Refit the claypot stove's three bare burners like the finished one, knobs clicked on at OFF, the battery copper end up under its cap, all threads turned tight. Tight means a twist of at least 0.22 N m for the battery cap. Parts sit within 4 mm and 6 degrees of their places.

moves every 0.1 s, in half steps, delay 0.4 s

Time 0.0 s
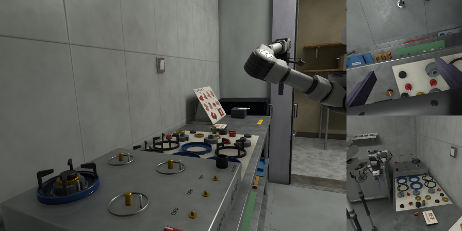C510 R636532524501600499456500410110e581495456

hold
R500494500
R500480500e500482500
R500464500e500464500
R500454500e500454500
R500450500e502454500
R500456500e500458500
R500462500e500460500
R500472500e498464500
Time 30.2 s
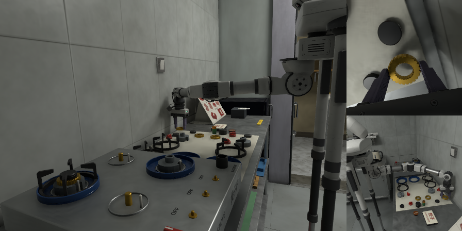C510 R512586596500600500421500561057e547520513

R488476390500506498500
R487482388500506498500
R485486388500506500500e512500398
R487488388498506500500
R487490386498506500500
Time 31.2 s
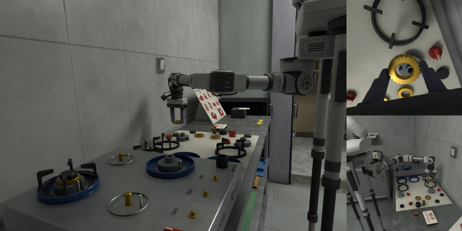C510 R506566542499600500427500569057e548510462

R487492386500506500500
R487492388500506500500e543506438
R487492388498506500500
R487494388498506500500
R487492388500506500500
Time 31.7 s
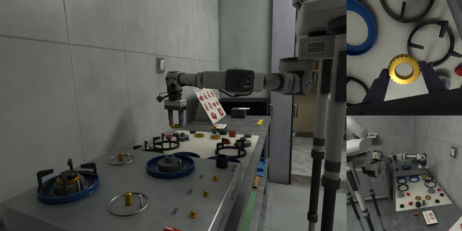C510 R503565511500600500432500573057e559509440

R487490388500506500500
R487490388500506500500
R487490388498506500500
R487490388498506500500
R487488388500506500500
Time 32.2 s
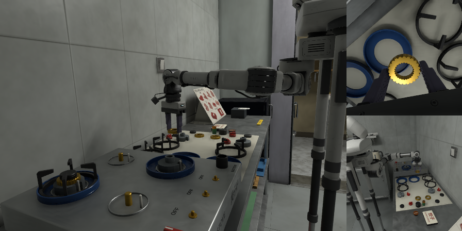C510 R500563481500600500436500577057e571510425

R487488388500506500500
R487488388500506500500
R488486390498506500500
R487486396498506500500
R491490420
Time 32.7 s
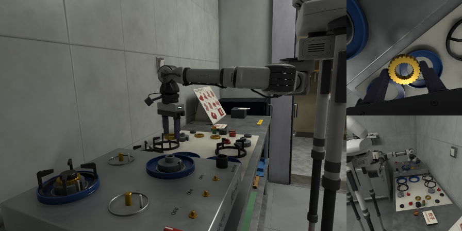C510 R497561450500600500441500581057e581509417

R493492446500502500500
R498496474
R498498492
hold
hold
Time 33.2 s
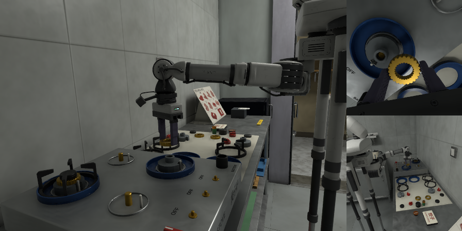C510 R494558423500600500445500584057e584507415

hold
hold
R502500491
R503504479
R504506474
R505506476
